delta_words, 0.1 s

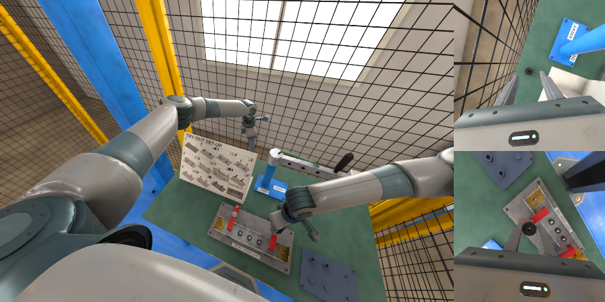R 211 676 188, 0 100 0, -94 0 -34, 37. L 147 642 630, 20 98 0, 7 -1 -100, 58. Base. Camera 1667, 0 74 68, 100 0 0

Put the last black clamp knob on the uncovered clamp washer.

R right 0 close 10 L right 2 down 73 away 3 tipaway 1
